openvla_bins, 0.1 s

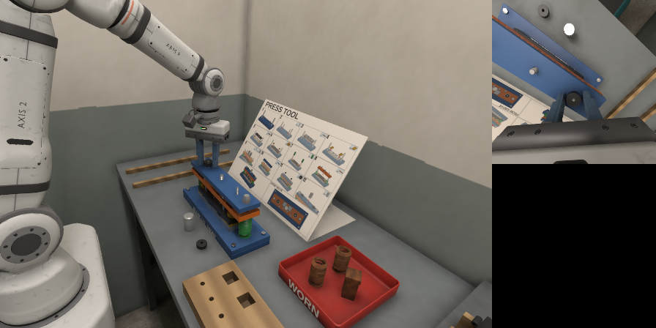R -108 -8 793, -4 89 45, -96 -17 24, 33. Base. Camera 490, 4 -90 -44

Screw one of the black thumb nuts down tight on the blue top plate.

128 128 128 130 90 109 76 128 128 128
